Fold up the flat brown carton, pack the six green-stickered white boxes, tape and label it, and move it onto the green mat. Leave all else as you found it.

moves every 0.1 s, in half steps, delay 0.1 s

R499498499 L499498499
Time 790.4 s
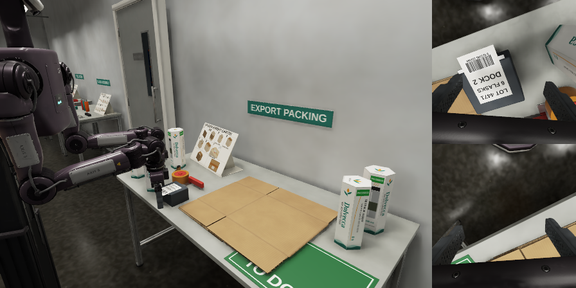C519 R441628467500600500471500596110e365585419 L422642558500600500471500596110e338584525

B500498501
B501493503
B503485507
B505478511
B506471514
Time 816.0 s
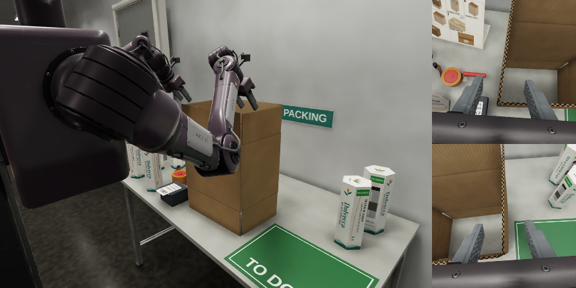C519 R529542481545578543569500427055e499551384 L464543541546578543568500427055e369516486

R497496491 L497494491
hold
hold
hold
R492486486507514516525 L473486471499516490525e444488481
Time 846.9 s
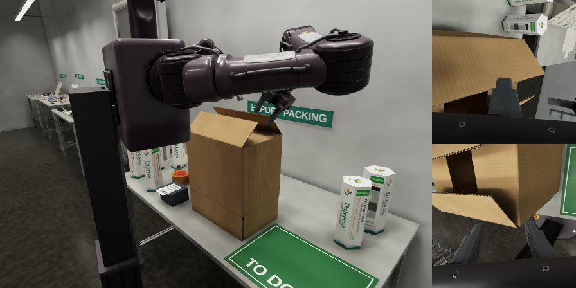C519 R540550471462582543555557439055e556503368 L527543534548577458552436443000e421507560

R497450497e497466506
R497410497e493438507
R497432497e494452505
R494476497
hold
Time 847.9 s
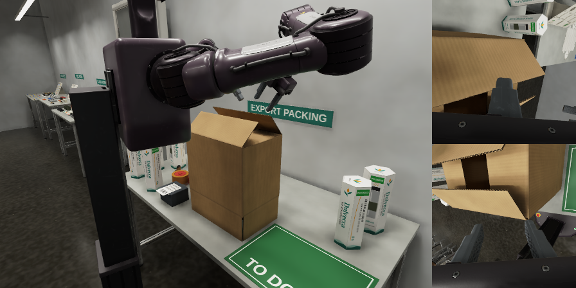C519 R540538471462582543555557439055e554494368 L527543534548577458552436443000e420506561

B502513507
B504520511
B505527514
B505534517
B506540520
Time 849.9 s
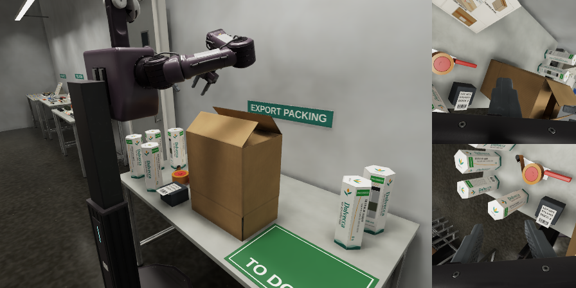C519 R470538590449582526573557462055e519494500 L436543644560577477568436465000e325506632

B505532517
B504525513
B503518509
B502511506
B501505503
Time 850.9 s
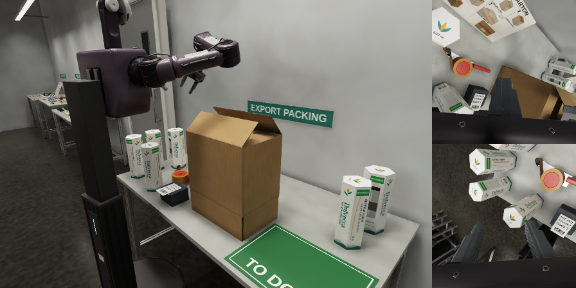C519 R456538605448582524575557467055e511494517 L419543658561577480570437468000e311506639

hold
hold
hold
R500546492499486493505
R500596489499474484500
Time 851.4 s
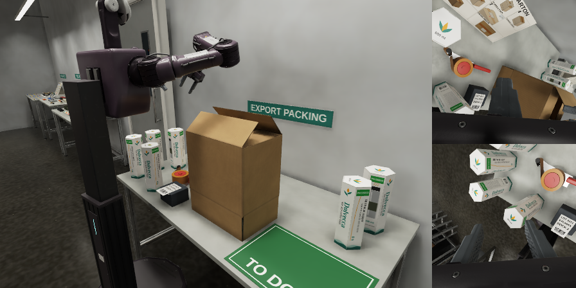C519 R456539605448582523576557468055e511495518 L419543658561577480570436468000e311506639

R500614492499470482500
R500614492499468482500
R500614489498468480500
R500612486498468480500e487516551 L499498496
R500610486499466482500e484516553
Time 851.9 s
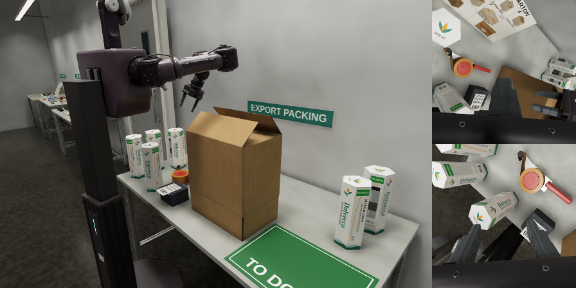C519 R456571603459591507591542492060e509501529 L419543658561577480570436468000e311506639

R502612487499466482500e481522556
R503612489498468480500
R503610492498468480500
R502612490498466480500
R503612489499466479500
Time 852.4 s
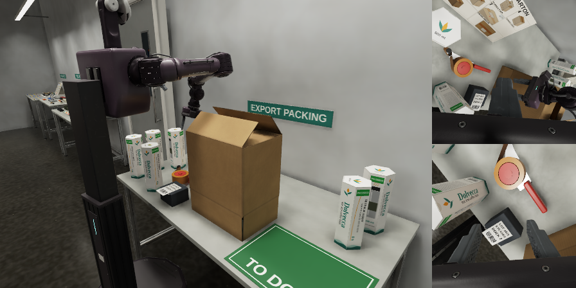C519 R456602601476597493594525522060e502509545 L419543658561577480570436468000e311506639

R505610490501466480500
R505608490499464479500
R504610493499464479500
R503610494498466480500
R504610496499466479500
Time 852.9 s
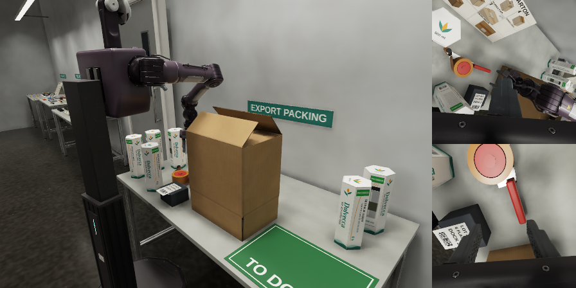C519 R457634599498599487585508553060e489522560 L419543658561577480570436468000e311506639

R506600497501468480500e443574527
R503558497500480489500e469556505
R502518496e489522500
hold
hold
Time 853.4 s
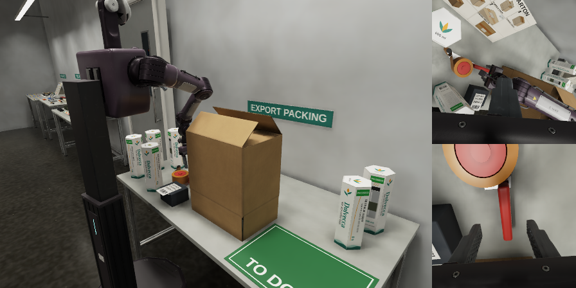C519 R458651600512598487574500568060e481533563 L419543658561577480570436468000e311506639

hold
R500498497
hold
R503500497
hold
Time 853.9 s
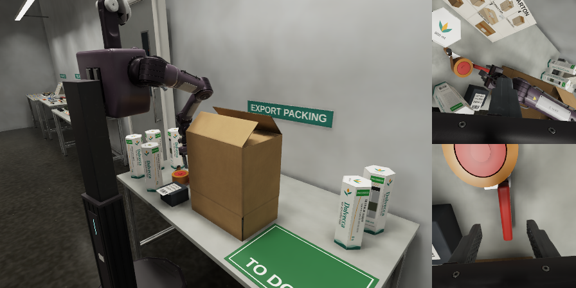C519 R458651599512598487574500568060e481533563 L419543658561577480570436468000e311506639

hold
hold
hold
R500536497e483536497
R503576497e466568491
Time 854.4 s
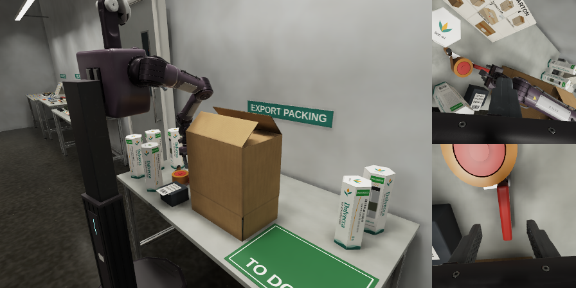C519 R459654600512598487574500567060e480536562 L419543658561577480570436468000e311506639

R504590496e455578487
R504586496e447570490
R503574494e447560490
R500556497e446548493
R500540497
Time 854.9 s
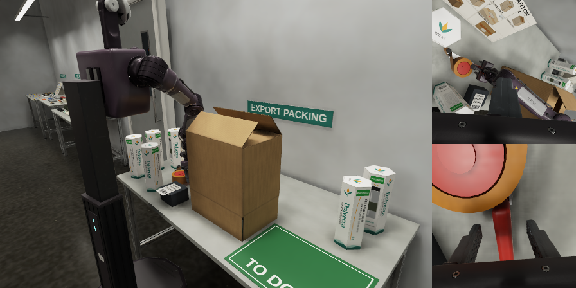C519 R460676599512598487574501567060e467553559 L419543658561577480570436468000e311506639

R500526497
hold
R501500499
hold
R500498497500502500460
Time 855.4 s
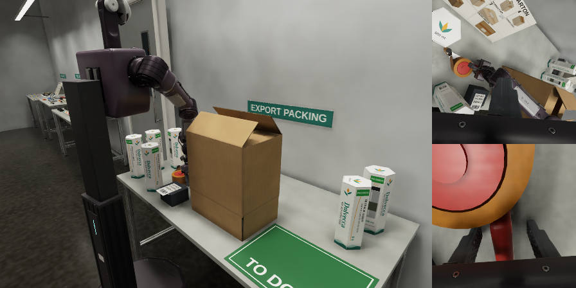C519 R460680599512598487574500567060e463556559 L419543658561577480570436468000e311506639

R499498496500502500460
R499498496500500500460
hold
R500498497501500501460
R500498497501500501468
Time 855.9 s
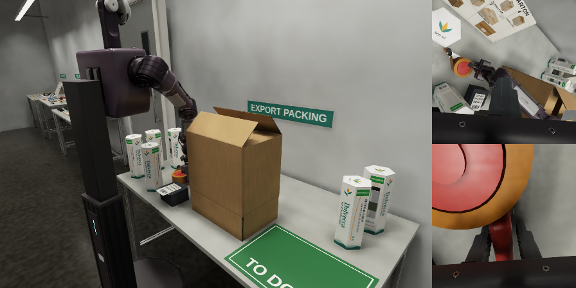C519 R459680599511599487574500567022e463556559 L419543658561577480570436468000e311506639

hold
R502496496
R502494496
R500482497
R500464497500500500500
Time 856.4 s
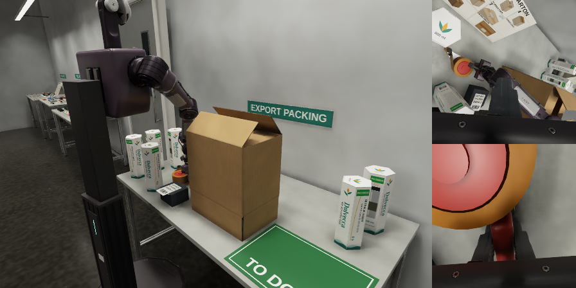C519 R460679599512598487574500567022e464555559 L419543658561577480570436468000e311506639

R499438499
R499414496
R500398497
R500402497
R499440499
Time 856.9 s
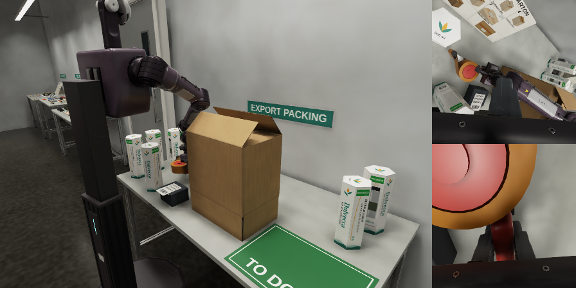C519 R460657599512598487574500567022e481542558 L419543658561577480570436468000e311506639

R497480497
R497496497
hold
R499488499503500503500
R493448496507500510500
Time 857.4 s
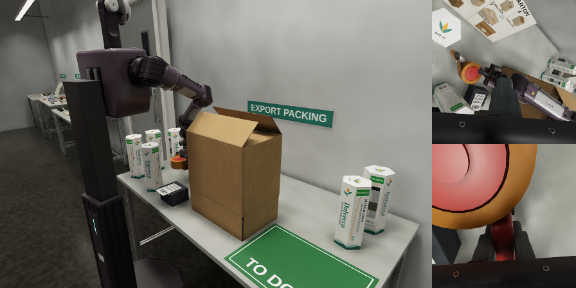C519 R459654599512598487574500567022e482540558 L419543658561577480570436469000e311506639

R486404494511500517500
R481382488512502519500
R475382482511502517500
R470386476510500513500
R464388473508500512500
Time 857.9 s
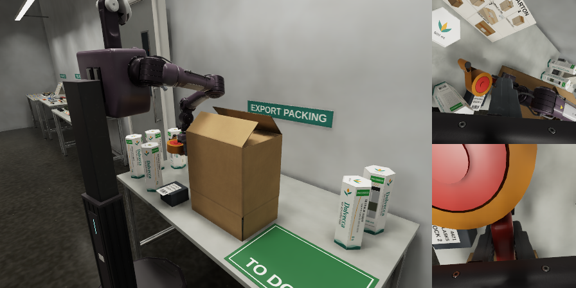C519 R454625596498600497574503567022e499526547 L419543658561577480570436468000e311506639

R460390466505500511500e525432482
R457394461504500510500e517412492
R457396455e507404499
R459396451e497398503
R461398446499500499500e481384504
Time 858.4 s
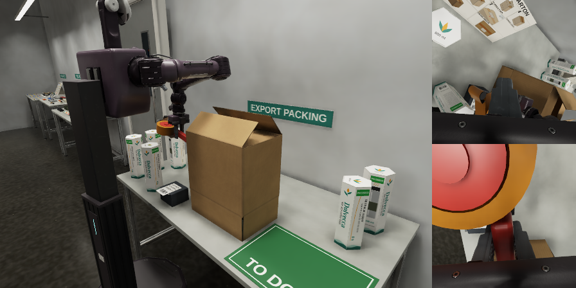C519 R443596586493600500574505567022e503503544 L419543658561577480570436468000e311506639

R462398445495500494500e467378506
R469396447492500491500e460386499
R477392450489500488500e452388490
R490388454486500483500e438378478
R501392460485500481500e432386468
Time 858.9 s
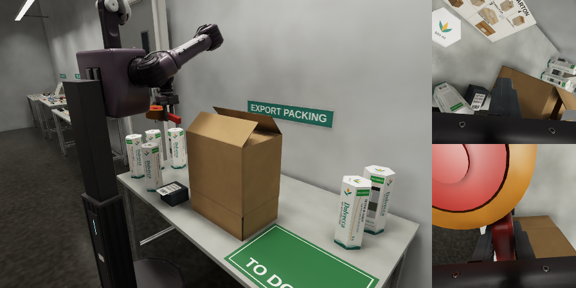C519 R436568572506599492574501567022e491470542 L419543658561577480570436468000e311506639

R502432476492502488500e456432473
R499474490497502497500
hold
hold
hold
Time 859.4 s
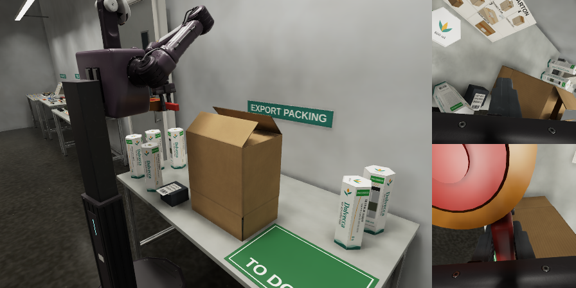C519 R437560570512598487574500567022e485461539 L419543658561577480570436468000e311506639

hold
hold
R496496496
R497498497503500503500
hold
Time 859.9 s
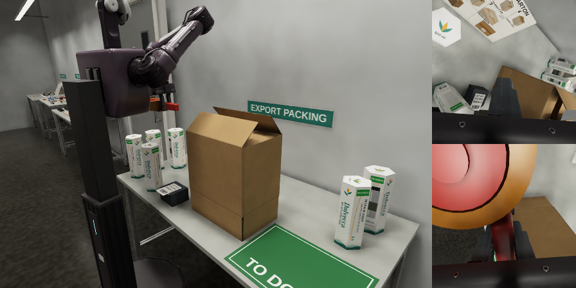C519 R436559569512598487574500567022e485461539 L419543658561577480570436468000e311506639

hold
hold
B499500498
B498501490
B496502478
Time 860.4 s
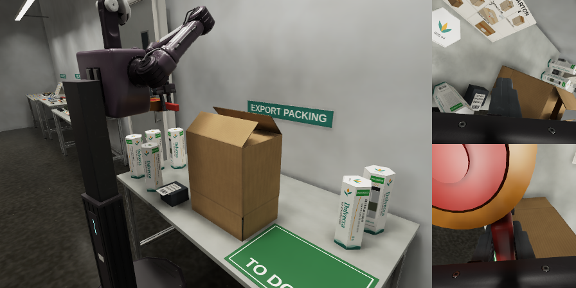C519 R437560569511599487575500566022e485461538 L420543658560577480570436468000e312506640

B493503467
B490503457
R500496494 B489504448
B488505440
B486506433
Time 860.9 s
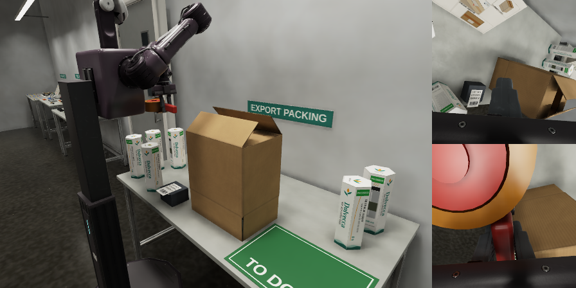C519 R438560556509599485585500552022e481461517 L438543646556577469563436456000e328506648

B485507428
B484507425
B484507423
B484507422
B484507425
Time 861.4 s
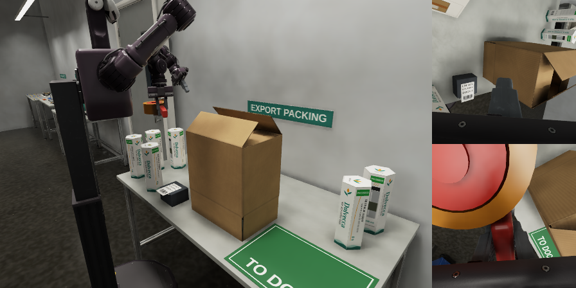C519 R436560535504599483597500525022e465461485 L461543622545577455548436440000e357506654

B485506429
B486506433
B487505439
B489504447
B491504457
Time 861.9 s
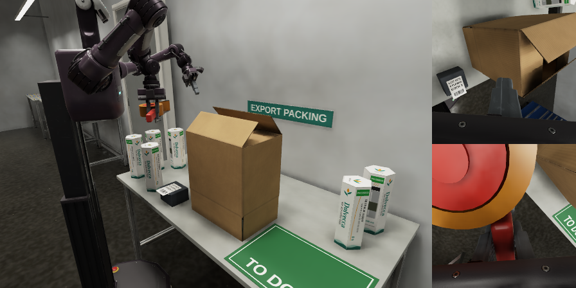C519 R429560518500599483600500501022e445461463 L475543596532577445532436430000e382506653

B493503467
B495502477
B498501488
hold
hold
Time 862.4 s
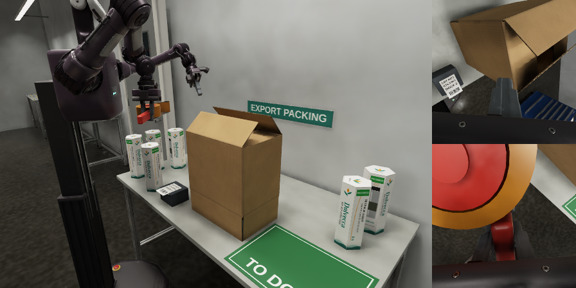C519 R426560514499599483600500493022e438461457 L478543588528577443526436427000e389506652

hold
hold
hold
R511478465503498503500 L499496484496492507540
R526458437505502506500e453480415 L505496473488482514540
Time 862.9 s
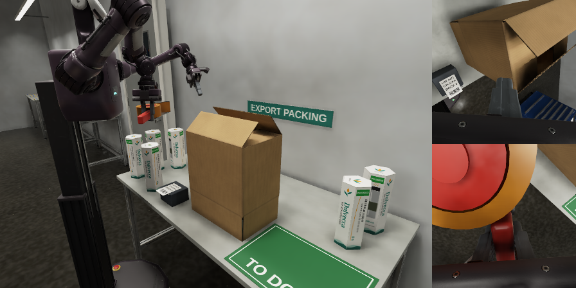C519 R428558511498598483600501494022e437461453 L478543587528577442530436429000e390506652

R533448453519520515500e449494394 L507496466485478517540
R533440485533538526500e468530399 L505498465487480518540
R538436505534548534500e481544413 L507500469487480518540
R545436510533550535500 L508500473485478517540
R549434511530550535500 L506498475485478517540
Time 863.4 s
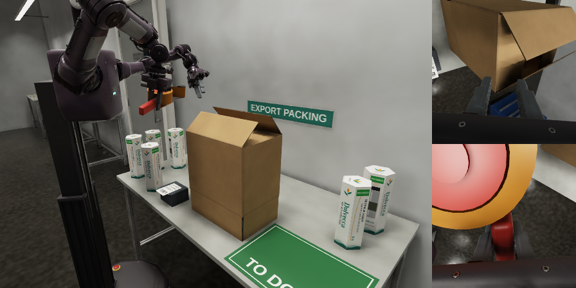C519 R439542507473596512589529465022e428466427 L481543579528573438553434447048e393508651

R552432511529550536500 L504498475485480517540
R558432506526550536500 L504496472485480517540
R565434502524550538500 L504498472485480517533
R572438501523550539500 L505496470487480515500
R578440501523550539500 L508498471488478517500
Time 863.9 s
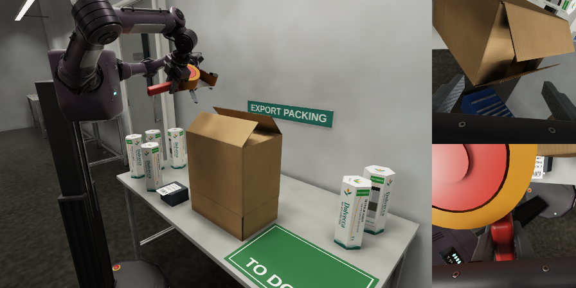C519 R457525509456575550546566441022e429477419 L483543572529569434572439468110e396510650

R584444498523548539500 L508498471485478517500
R589448496523548539500 L505498473485480517500
R594452491521548540500 L504498475485480517500
R597458489521548540500 L505498473487480515500
R599466486521548540500 L505498473487480515500
